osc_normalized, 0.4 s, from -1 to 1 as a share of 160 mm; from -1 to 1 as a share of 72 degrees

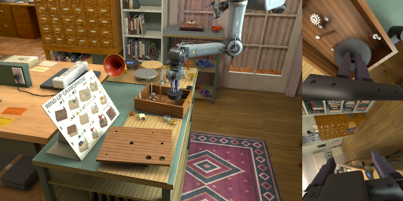R 505 -259 391, 88 -2 -47, -47 -7 -88, 94. L 193 535 119, 0 0 -100, -50 -87 0, 16. Base. Camera -640 1614 798, 60 -63 -49, -73 -69 -1

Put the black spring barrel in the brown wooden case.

[0.000, 0.000, 0.000, 0.000, 0.000, 0.000, -1.00, 0.000, -0.004, -0.031, 0.000, 0.000, 0.000, 1.00, 0.000, 0.000, 0.000]
